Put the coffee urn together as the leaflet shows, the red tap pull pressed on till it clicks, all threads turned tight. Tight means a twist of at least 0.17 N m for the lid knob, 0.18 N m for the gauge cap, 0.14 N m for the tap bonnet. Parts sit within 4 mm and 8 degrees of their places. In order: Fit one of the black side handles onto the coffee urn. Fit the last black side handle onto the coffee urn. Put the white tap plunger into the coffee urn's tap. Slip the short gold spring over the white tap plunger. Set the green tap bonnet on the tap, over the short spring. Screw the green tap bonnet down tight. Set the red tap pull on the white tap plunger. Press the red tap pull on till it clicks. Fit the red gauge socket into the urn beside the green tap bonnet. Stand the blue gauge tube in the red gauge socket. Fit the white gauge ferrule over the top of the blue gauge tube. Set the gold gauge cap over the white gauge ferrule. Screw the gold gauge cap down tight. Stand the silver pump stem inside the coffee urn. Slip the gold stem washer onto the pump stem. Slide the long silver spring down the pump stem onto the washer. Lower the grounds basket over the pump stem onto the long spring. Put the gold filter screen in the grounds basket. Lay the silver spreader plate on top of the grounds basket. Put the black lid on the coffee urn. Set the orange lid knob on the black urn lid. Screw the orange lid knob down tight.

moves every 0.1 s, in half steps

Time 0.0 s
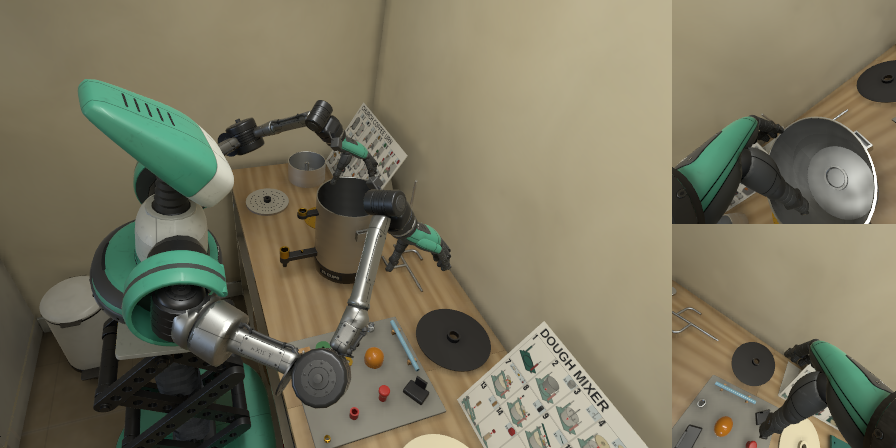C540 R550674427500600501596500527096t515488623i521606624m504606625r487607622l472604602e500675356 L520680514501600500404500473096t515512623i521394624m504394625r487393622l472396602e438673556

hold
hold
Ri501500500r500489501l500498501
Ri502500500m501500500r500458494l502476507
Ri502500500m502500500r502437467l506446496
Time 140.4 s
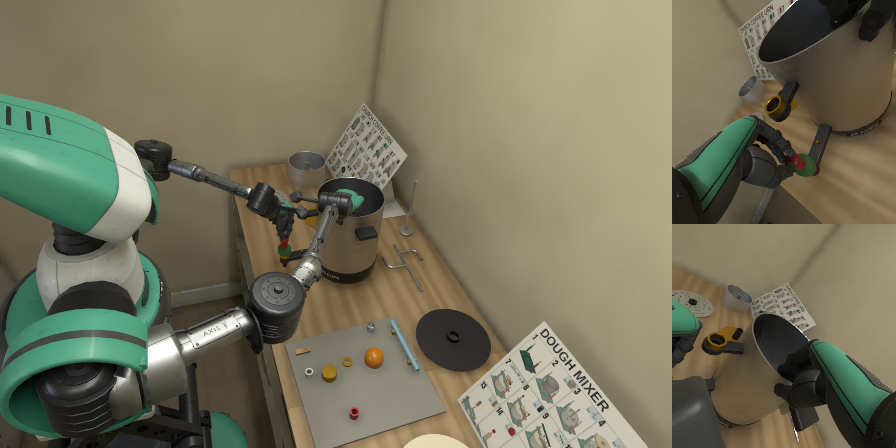C540 R512694490507596526527473593000t515540624i523553625m506552625r490542556l478541551e478652374 L472717495500600500467500406002t516464624i524446626m506447626r490460566l479461559e385666506

L500510500t500495500
L498516500t499495500
L498524498t499495500
L498532498t500495498i499502499m500502499
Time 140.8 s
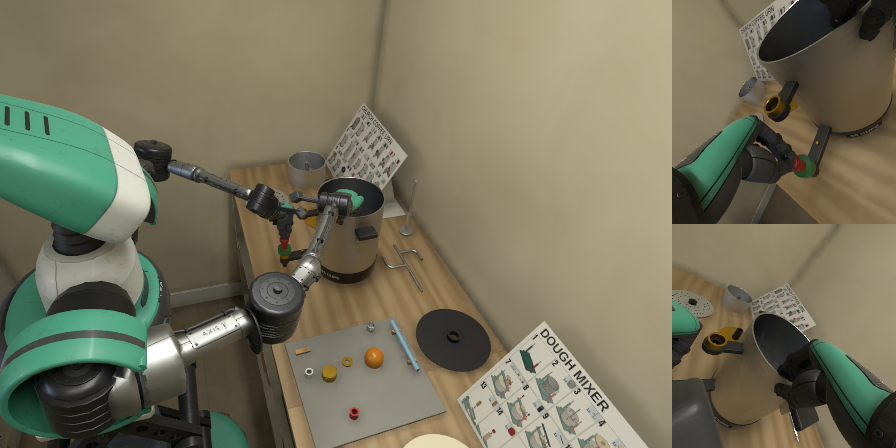C540 R511694489508596526527473593000t515540624i523553625m506552625r490543556l478542551e478652374 L472718495501600500467501405000t515460625i524450626m506450625r490460566l479461559e385666506

L498540500t501487495i498506498m500506497r500499498l500500498e502506498
L496546500t503480491i497509496m499509495r500500497
Rt501520491i499492497 L496550502t503477491i497509496m499509495l501500497
L498552502r500500497
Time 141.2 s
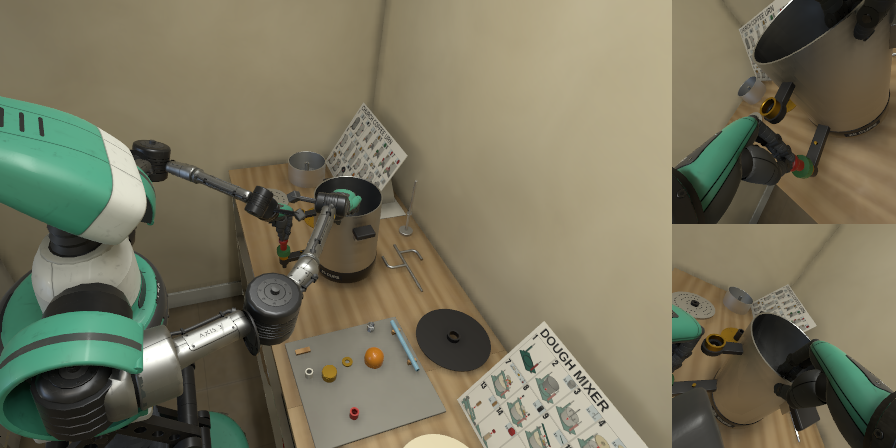C540 R510694489507596526527473593000t515540624i523553625m506552625r490543556l478542551e478653374 L472719495502600500467501406000t513459624i522453624m506452624r490460563l479461557e385666506

Lr500500497l501499498
Lr500500497l500500498
L500540508
L500530508r500500497l500500498
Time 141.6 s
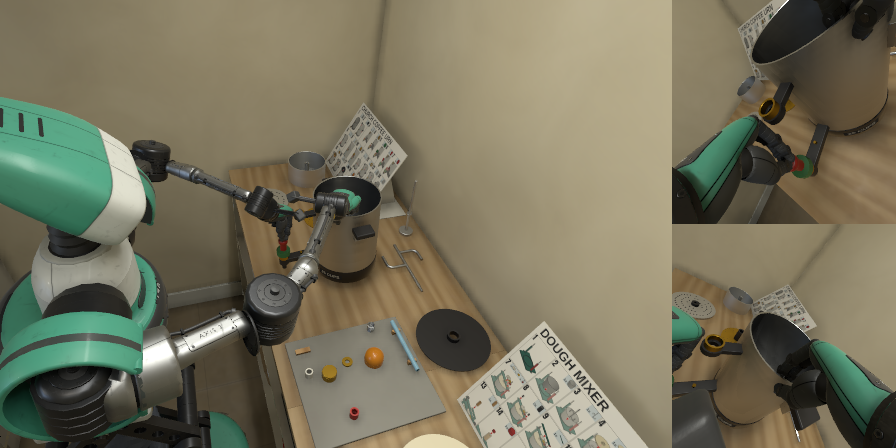C540 R510694489507596526527473593000t516540624i524553625m506552625r490543556l478542551e478653374 L472719494502600500467500406000t513459624i522453624m507452624r491460560l479461554e385666506

L500518506
L498504504
L498496502t504480491r499499498l500499498
L496488500
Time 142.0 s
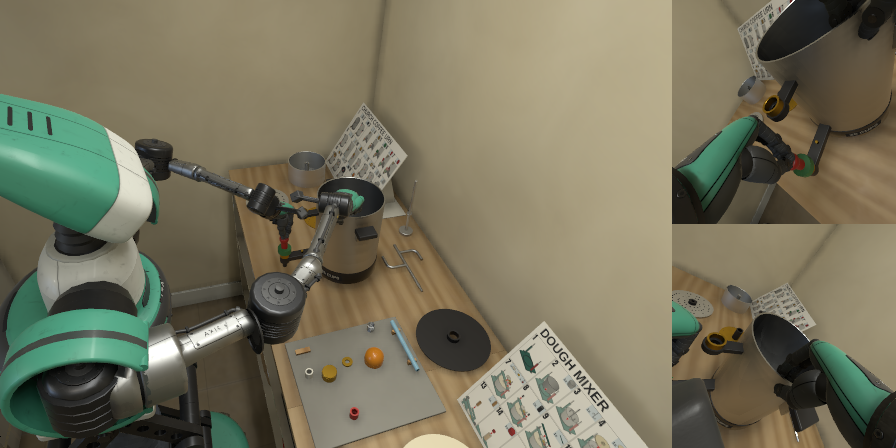C540 R512694490507596526527473593000t515540624i524553625m506552625r490543556l478542551e478652374 L472718495500600499467499406000t514458624i522452625m507451624r490459557l479460552e385665506

L498486500
L498488500502500500500r500498499l500499499
hold
hold
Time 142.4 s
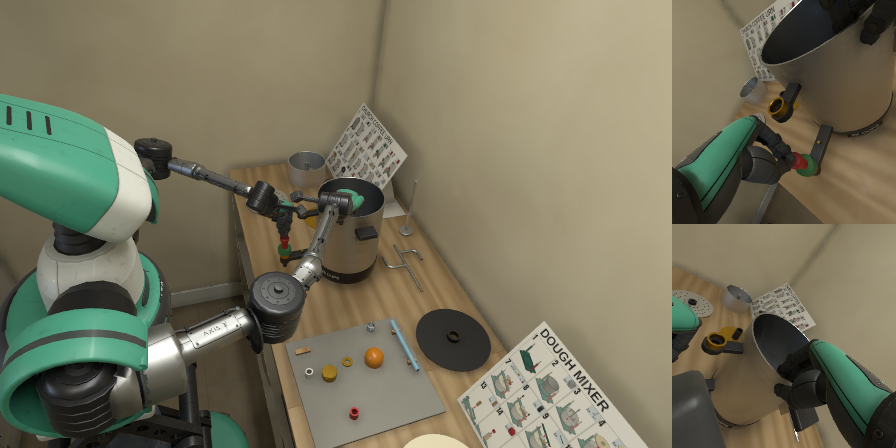C540 R512694490507596526527473593000t515540624i524553625m506552625r490543556l478542551e478652374 L472716495500600500467500406000t514458624i522452625m507451624r490458556l478458551e385665506

hold
Lt503484493i499506497m499505496l500500501
Rt500521492i498493497 L500498500t502499498i501493500m500493500r500500503l501501503
Lt501518500i502480502m500479501r500502508l501502507
L500502500t501524501i502478501m500476502l500502504
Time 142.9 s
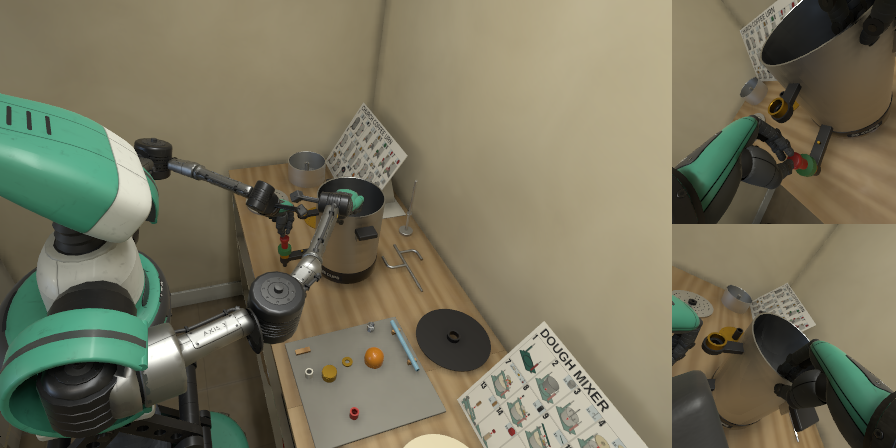C540 R512694490507596526527473593000t515540624i523553625m506552625r490543556l478542551e478652374 L472716495500600500467500406013t516466623i524439626m507437625r490459562l479460556e385665506

L500512500i501482500m499482501r500501503
L500522502r500500502l500500502
L500528504i499496500m500498500r500500502
L500528504t499501500i499499500
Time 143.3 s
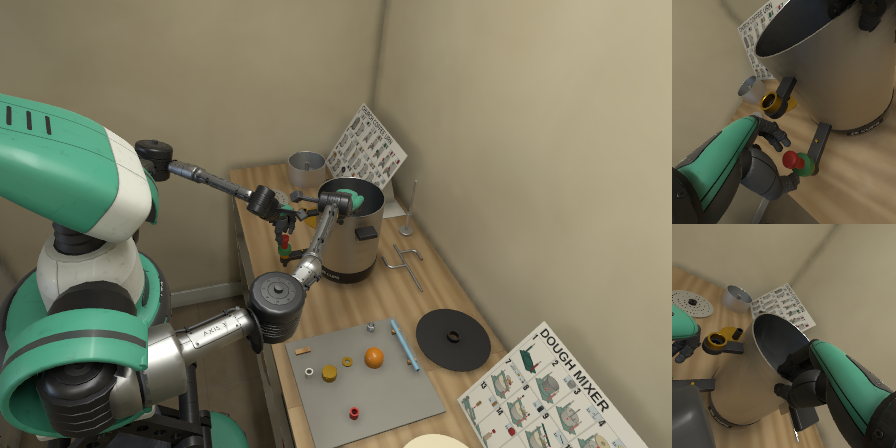C540 R512694490507596526527473593000t515540624i523553625m506552625r490543556l478542551e478652374 L472719496500600500467500406040t516481624i524426625m506425625r490460564l478461558e385666506

Lr500500502l500500502
L500506500
hold
Ll501500500
hold
Lt500496501i500505500m500506500
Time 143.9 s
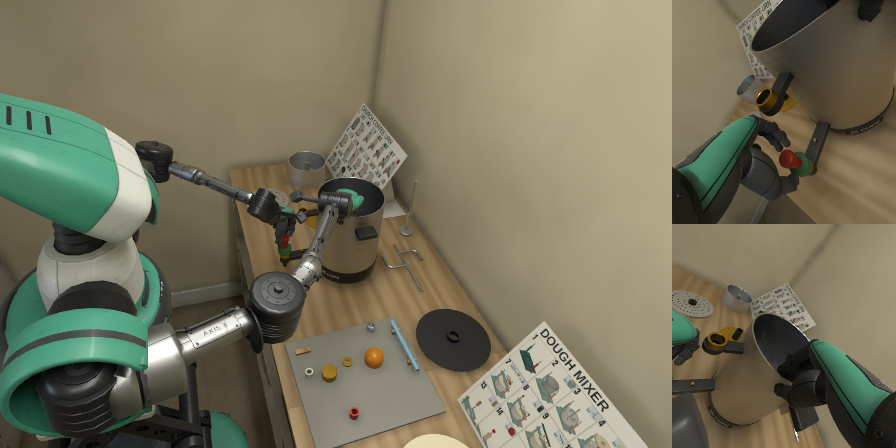C540 R512694490507596526527473593000t515540624i523553625m506552625r490543556l478542551e478652374 L472722496500600500467500406041t515481624i523426625m507425626r490460566l479461559e385667505

hold
Lt500495500i500505500m500506500
Lt500494500i500505500m500506500
Rt499520491 Lt500495500i500505500m500506500
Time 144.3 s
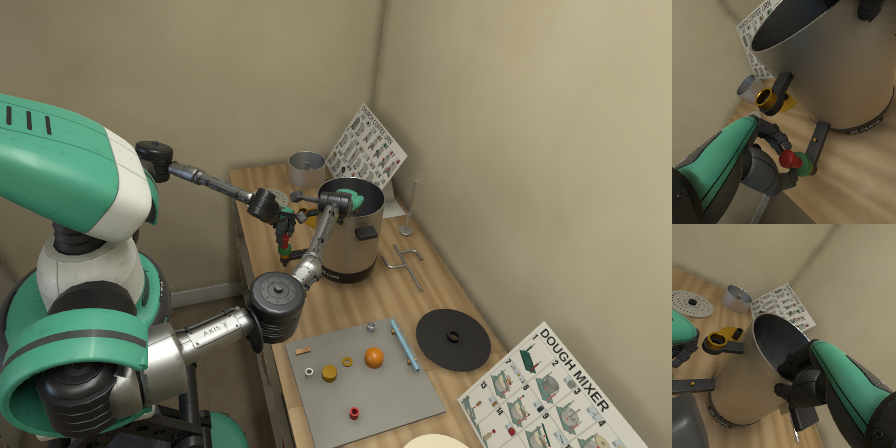C540 R512694490507596526527473593000t515540624i523553625m506552625r490543556l478542551e478652374 L472722496500600500467500406030t515477625i523431625m507432626r490460566l479461559e385667505

Lt500495500i500505500m500506500
Lt500497500i500505500m500506500
Lt500497499i500501499m500502499
L500498500t500494498i500502499m500502498r500500498l500500499
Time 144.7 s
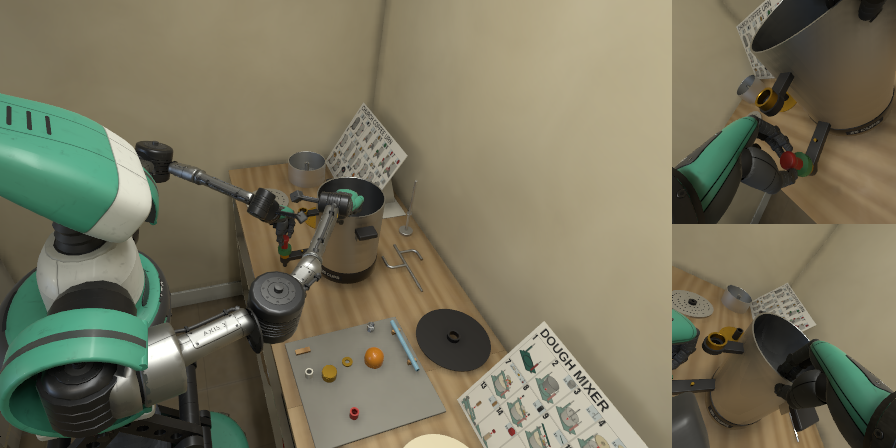C540 R512694490507596526527473593000t515540624i523553625m506552625r490543556l478542551e478652374 L472721496500600500467500406022t515474625i524436626m507437626r490460566l479461559e385667505

L500496498i500501499r500500497l500500497
L500492500
L500490500r500500497l500500498
L500490500
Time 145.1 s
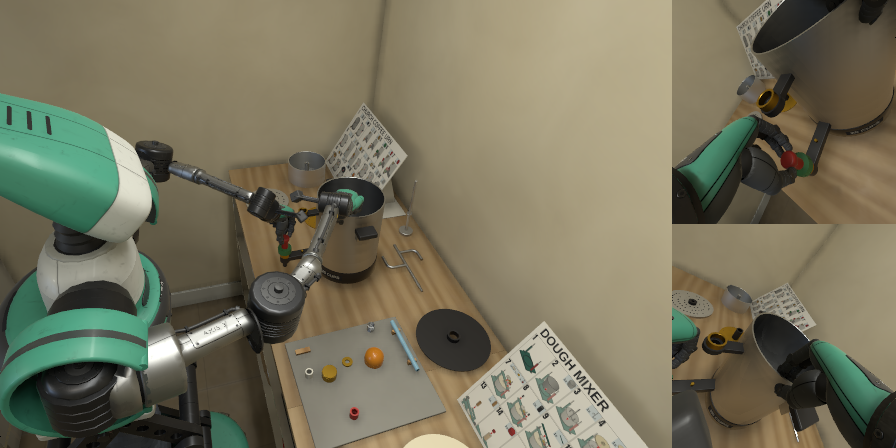C540 R512694490507596526527473593000t514540624i523553625m506552625r490543556l478542551e478652374 L472721496500600500467500406021t515472624i524435625m507436625r490460563l479460557e385666506

L500490498
Lt501497500i499503500r500499498l500499499
hold
hold
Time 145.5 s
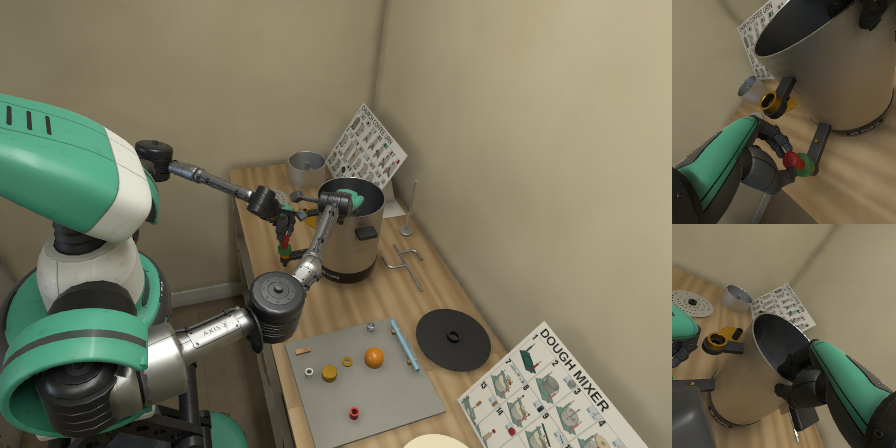C540 R512694490507596526527473593000t514540624i523553625m506552625r490543556l478542551e478652374 L472720496500600500467500406019t515471624i524436626m507438625r490459561l478460555e385666506

Lt501496499m499502500
hold
Rt499515494i499495498m499492496 Lt500497499m500501500
R500500500t500505498i500498499m500497498 Lt500499500i500501500m501500500
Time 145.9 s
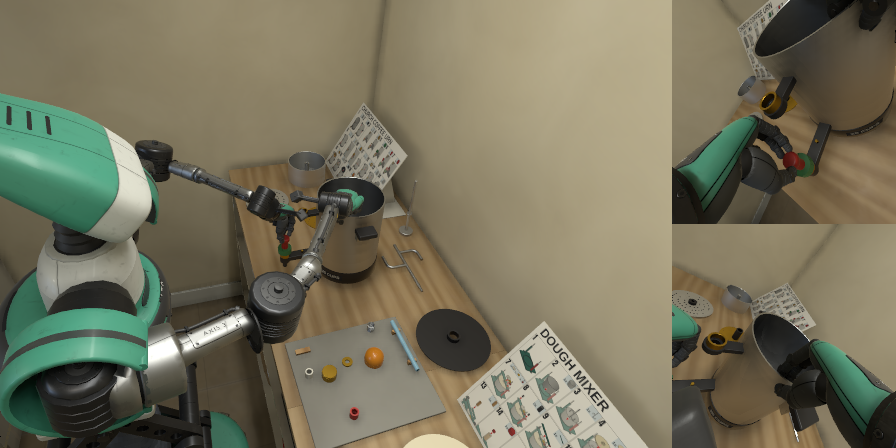C540 R512694490507596526527473593000t514540624i523553625m506552625r490543556l478542551e478652374 L472720496500600500467500406019t515471624i523436626m506438625r490459560l478459555e385666506

Rt500499500i500501500m500501500 Lt500501500i500499500m501499500
Rt500499500i500501500m500501500 Lt500502500m500498500
Rt500499500i500502500m500502500 Lt500502500i500498500m500497500
Rt500498500i500502500m500502500 L500500500t500503500i500497500m500497500
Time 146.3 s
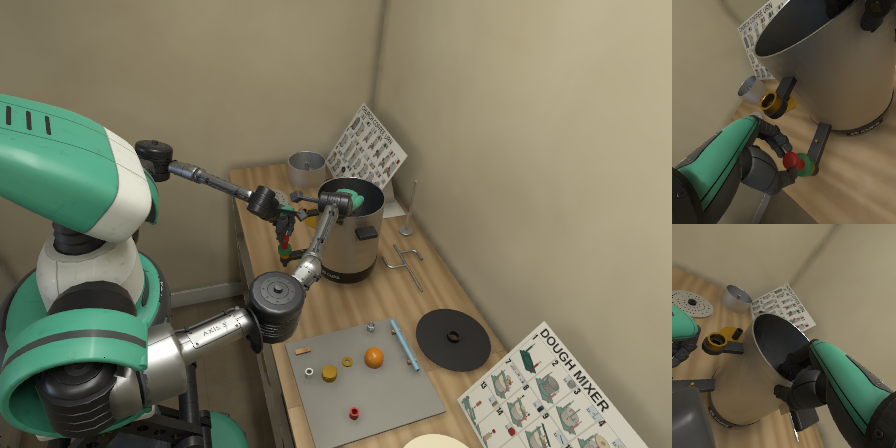C540 R512694490507596526527473592002t515538624i523555625m506554626r490543556l478542551e478652374 L472720496500600500467500406022t515473624i523435626m507437625r490459560l478459555e385666506

R500496498t500495500i500506500m500507500r500499501l500499501 L500502500t500506500i500493500m500493500r500500502l500500501
R498478494t500489500i500511500m500512500r500499502l500499504 Lt500509500i500490500m500489500r500501503l500501503
R496456486t500488500i500512501m500513500r500498506l500499503 L500500500r500502503
R496434468500502502500r500499504l501498504 L500496500r500501503l501501503
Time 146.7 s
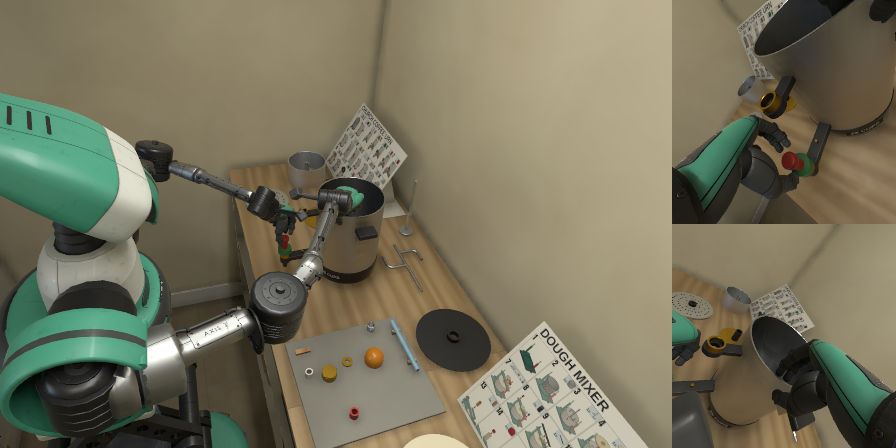C540 R511690489508596526527473592023t514528624i523566625m506566625r490542559l478540554e480651372 L472720496500600500467500406041t515481624i523425626m507425625r490460563l478460558e385666506

R494426448498500504500r500499507l501498503e540458444 L498492500l500500501
R493434418496500506500i500501500l501499503 L498474498l500500501
R491452394492500508500r500499503 L494458496498502502500r500500501
R491466378492500510500r500500501l501500502 L474454486488510512500
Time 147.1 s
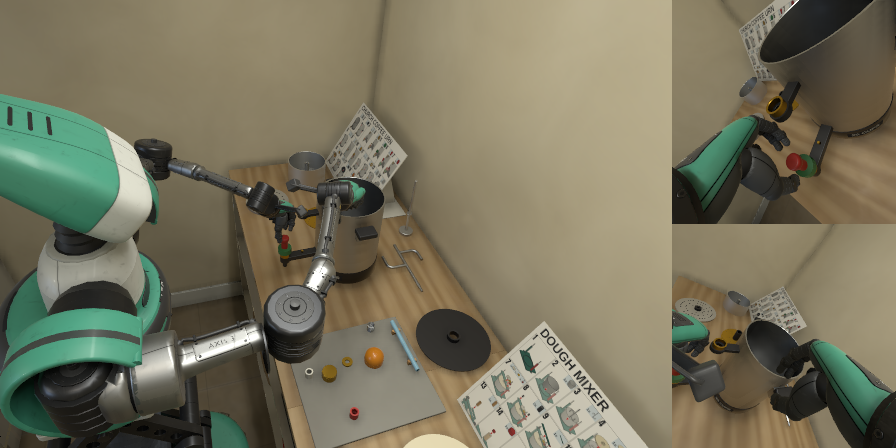C540 R510678474505597524528476593030t514524624i523569626m506570626r490540565l478539558e489644357 L472715496500600500467500406044t515483624i524424626m507424625r490460565l478461559e385665506

R489474374492498510500r500500501 L458466468480518522500
R489476374492498510500t501500500e523490384 L474486436476524524500
R489478374492498510500e513488386 L505504404476528520500e544538490
R491480374492500508500 L537516388480528512500e572568480
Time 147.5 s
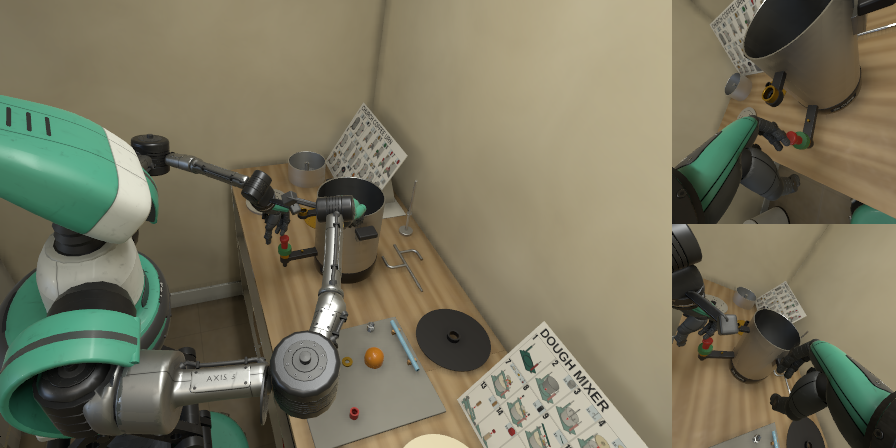C540 R507673452500598520529481594031t515524624i523569626m506570626r490540566l479539559e493642333 L466711487487598488456484411044t515483624i523424626m507424625r490460566l478461559e386664506

R491482372494500508500 L553520386486526504500e584572469
R491484372494500510500 L561524386490524500500e586572463
R489482374492498510500 L561522388492524496500
R487482374492498510500 L563524390494524492500
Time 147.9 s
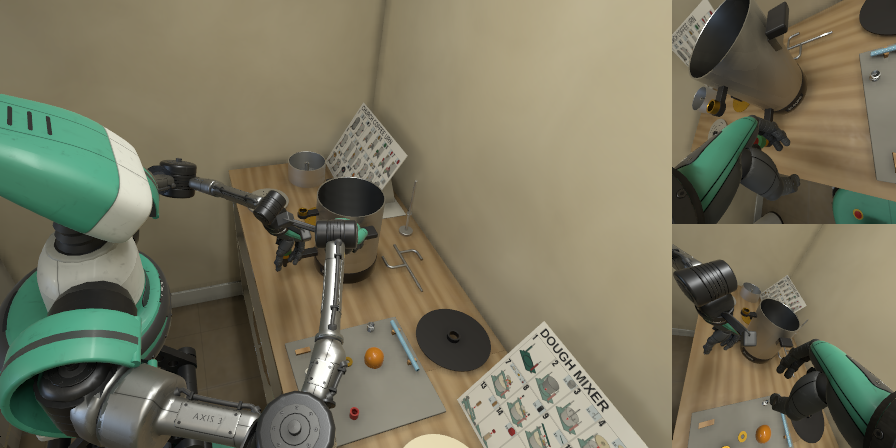C540 R505669424495599516530487595031t515524624i523569626m506570626r490540566l479539559e491641311 L478716461481596482440474424044t515483624i523424626m507424625r490460566l478461559e403678499

R489482374492498508500 L563526390494526490500
R491480374492498508500 L563526390494526488500
R489480374492498508500e447494402 L563528392496526488500
R489480374494500510500 L563528392496528486500
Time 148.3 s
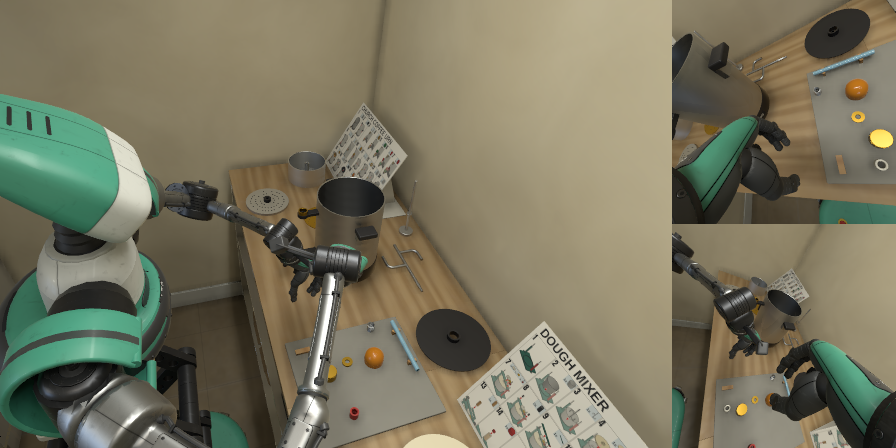C540 R502666399490599511529492595031t515524624i523569626m506570626r490540566l479539559e482642291 L490721439484597482426476437044t515483624i523424626m507424625r490460566l478461559e417686488

R489480376494500510500 L563528392496530484500e556518446
R489482382494498508500 L563528392496532484500e554514446
R491482392494498508500 L563528394496532484500e550512444
R493486412494498506500 L563530392496534482500
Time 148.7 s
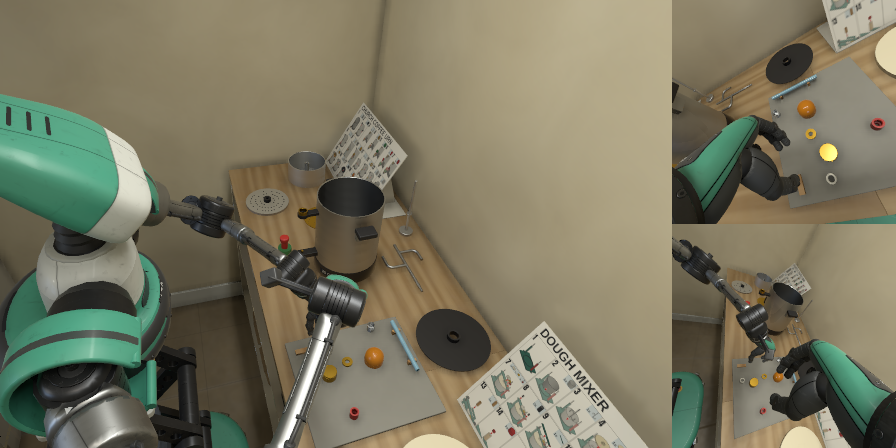C540 R499662375486599508530497595031t515524624i523569626m506570626r490540566l479539559e469641275 L503727417489598483412482455044t515483624i523424626m507424625r490460566l478461559e428690477

R496488436496500506500 L563532394498538482500
R498494466 L563534394498540482500
L561538396496542482500
R500500498 L555546406496540482500e530502446
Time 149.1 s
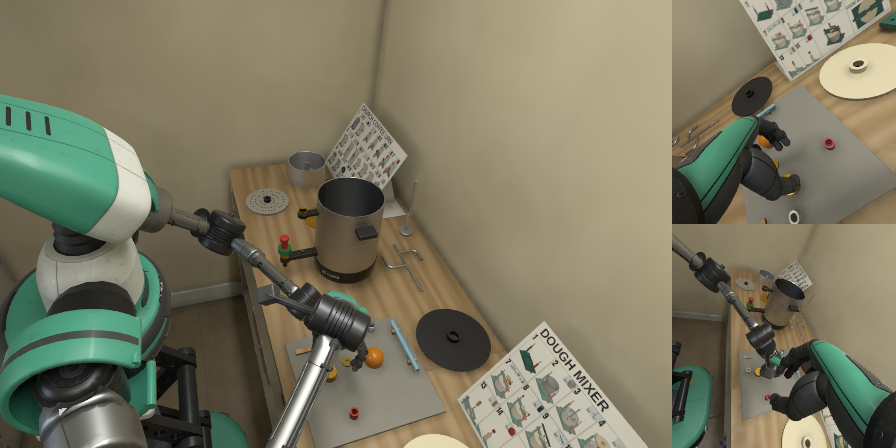C540 R499661367483598506530499595031t515524624i523569626m506570626r490540566l479539559e463641271 L515733395496599484402493481044t515483624i523424626m507424625r490460566l478461559e436691463

L547552422498536484500
L528556448498522490500
L512552472498510494500
L502536492
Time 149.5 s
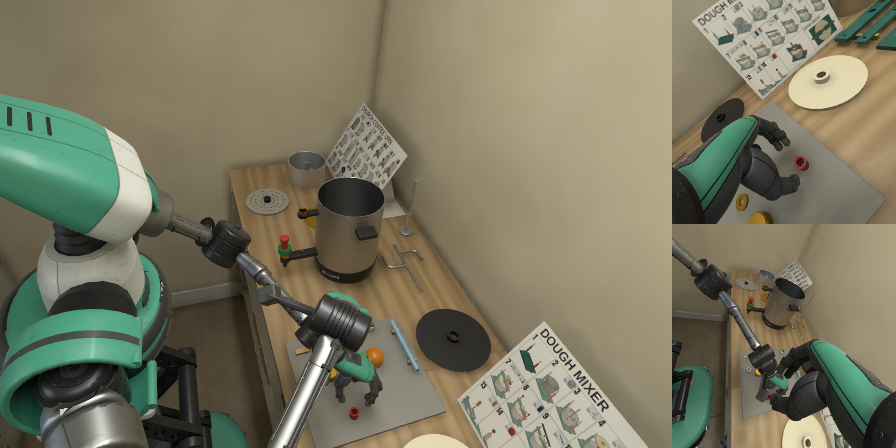C540 R499661367483598506530499595031t515524624i523569626m506570626r490540566l479539559e463641271 L521744382500599483400499499044t515483624i523424626m507424625r490460566l478461559e439692455

L500514502
hold
hold
hold
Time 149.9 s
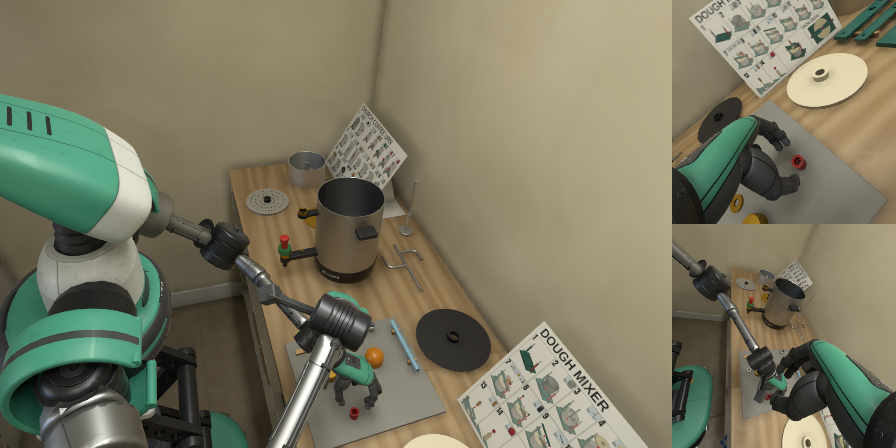C540 R499661367483598506530499595031t515524624i523569626m506570626r490540566l479539559e463641271 L521746383501599483400500499044t515483624i523424626m507424625r490460566l478461559e439693455

L500510496498500500500t500495500i500506500m500505500
L498522492
L498534490t500495500i500506500m500505500
L500536492t500496500i500507500m500505500
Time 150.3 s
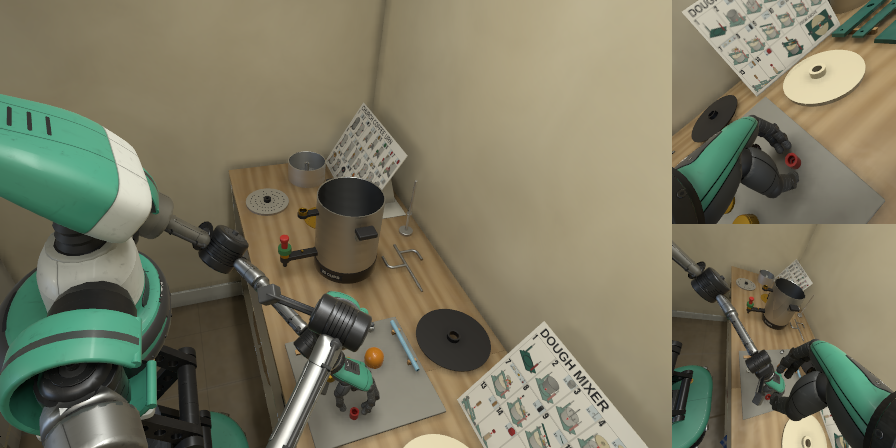C540 R499661367483598506530499595031t515524624i523569626m506570626r490540566l479539559e463641271 L521750381500598482400500499033t515478624i524431626m507429625r490460566l478461559e438694453

L500524494t500496500i500507500m500505500
L500510498t500496500i500507500m500505500
Lt500496500i500507499m500505500
L500500500t500496500i500507499m500505500
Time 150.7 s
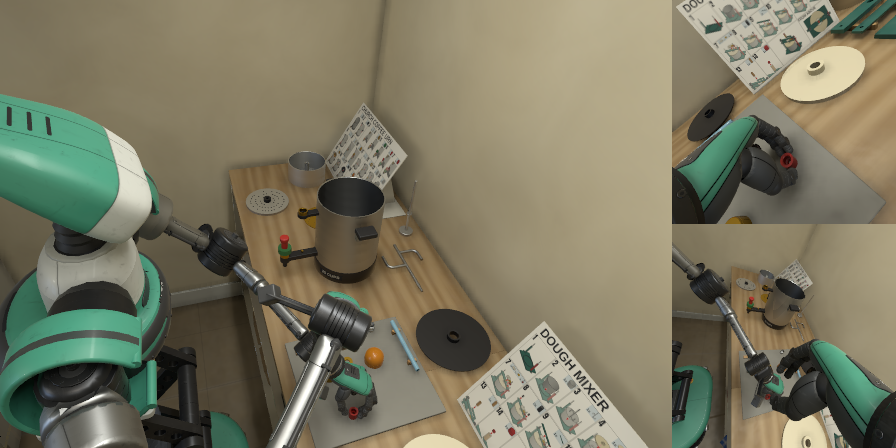C540 R499661367483598506530499595031t515524624i523569626m506570626r490540566l479539559e463641271 L521753381500598482400500499022t515474624i524439626m507435625r490460566l478461559e438695452

Lt500495500i500506500m500505500
Lt500495500i500505500m500505500
Lt499500500i500499500m500505500
Lt500495499i499503499m499502499
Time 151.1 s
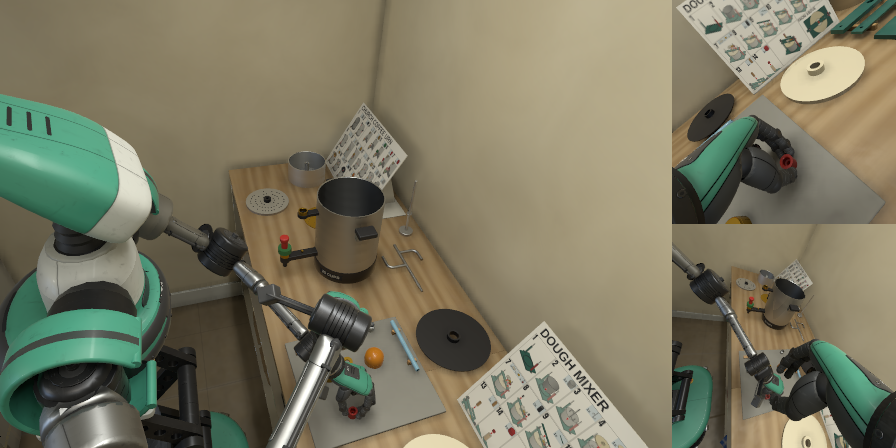C540 R499661367483598506530499595031t515524624i523569626m506570626r490540566l479539559e463641271 L521753381501598482400500499016t515472625i524443626m507440626r490460566l478461559e438695451

Lt501489497i499505498m499503498r500499498l501500498
Lt501487496i499506498r500500497
Lt501489497m500504498l501500497
Lt501489497i499507498m500506498r500500497
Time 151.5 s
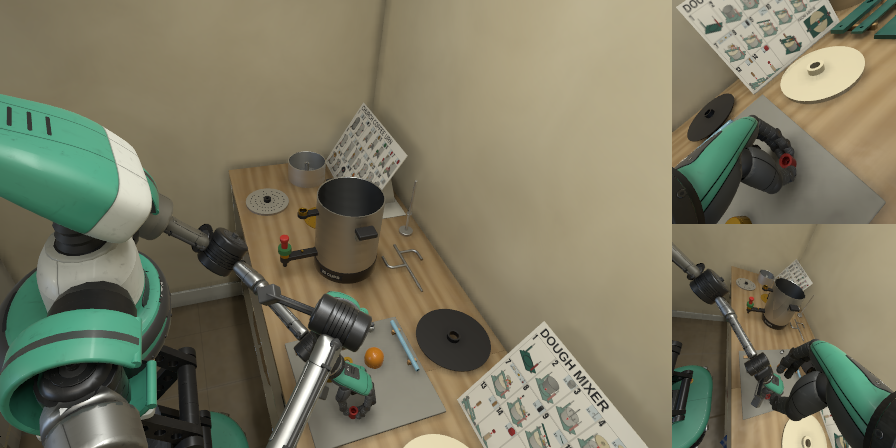C540 R499661367483598506530499595031t515524624i523569626m506570626r490540566l479539559e463641271 L521753381501598482400500499014t515470624i524443626m506440625r491460563l479461557e438695451

Lr500500497l500500498
L500488500l500500498
L500466500t501488497r499500497l500500498
L496440510500498500500e508482524
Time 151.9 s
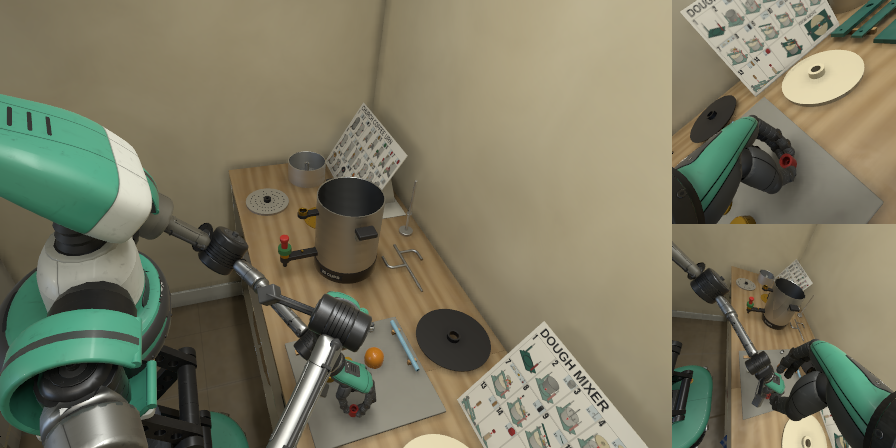C540 R499661367483598506530499595031t515524624i523569626m506570626r490540566l479539559e463641271 L521749381501598482400500499013t515470624i525443626m506440626r490460559l479460554e438695452

L492418526498494502500r500499497l500499498
L484406548498488502500m500506497r500499498l500499498
L476404568498484504500t502486496i498508497m500507497
L469406586498482504500t502485496r500499499l500499499
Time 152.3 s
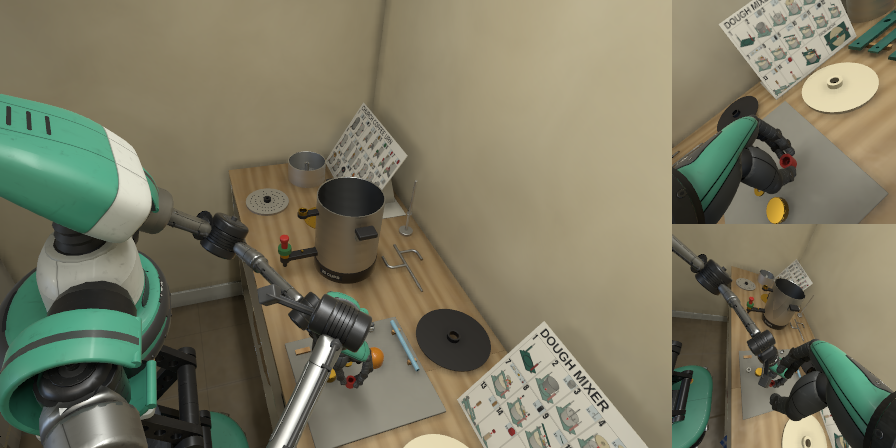C540 R499661367483598506530499595031t515524624i523569626m506570626r490540566l479539559e463641271 L519733389501598481400499492013t515470624i524444626m506440625r490459557l478459552e437691462

L467410594498480504500l500499499e476476574
L465416596498480504500r500499499e472474574
L465418598498480504500e470472570
L463422600498482504500
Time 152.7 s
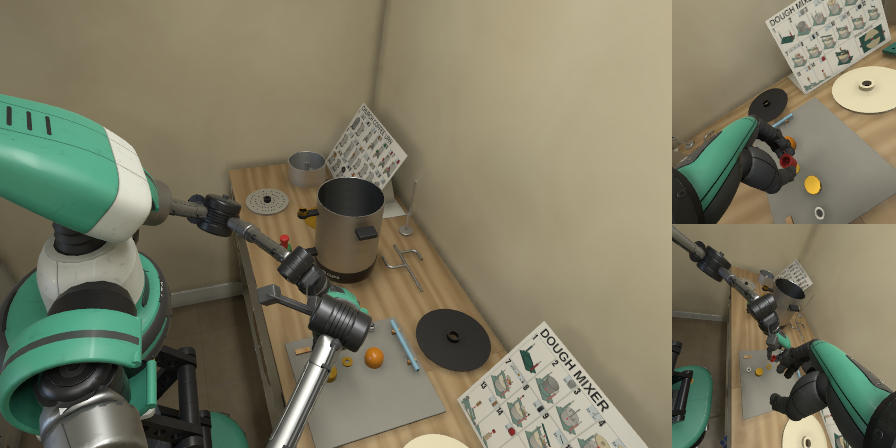C540 R499661367483598506530499595031t515524624i523569626m506570626r490540566l479539559e463641271 L511714410502598479403497477013t515470624i524444626m507440625r490458556l478458551e432686476

L463424604498482504500r499498499
L459430606498482506500
L459434608498482506500
L457438608500484504500
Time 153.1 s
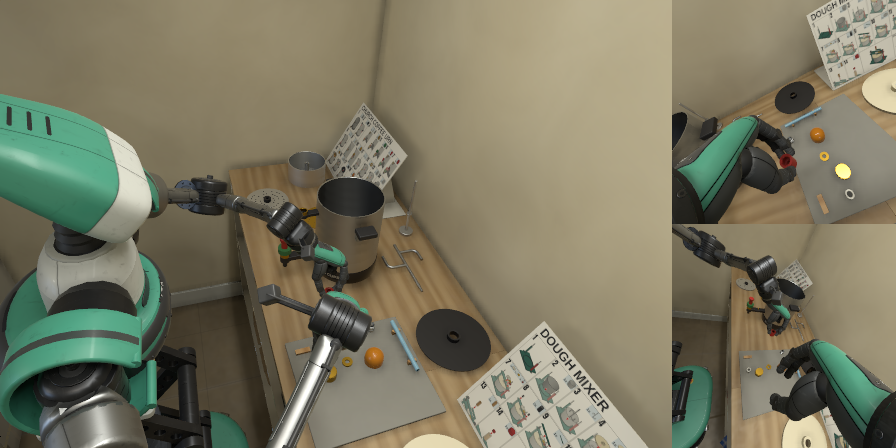C540 R499661367483598506530499595031t515524624i523569626m506570626r490540566l479539559e463641271 L504700431502598478406494465013t515470624i524444626m507440625r490457556l478458551e423681489

L455440610500484504500e438456560
L453446612500482504500e430452558
L453450614500482504500
L449458616500482504500
